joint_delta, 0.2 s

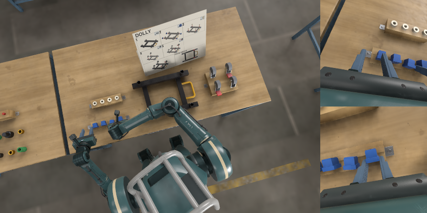R joints 80 -14 -97 79 -119 88 104, 411 152 873, 34 -5 -94, -14 -99 0, 29. L joints 0 19 22 132 34 -92 173, 432 338 928, 70 -10 -71, -14 -99 1, 39. Torso joints 387. Base. Camera 221 -30 1990, 16 -7 -98, -40 -92 0

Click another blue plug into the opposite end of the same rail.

R502500502501502502500472 B500500500
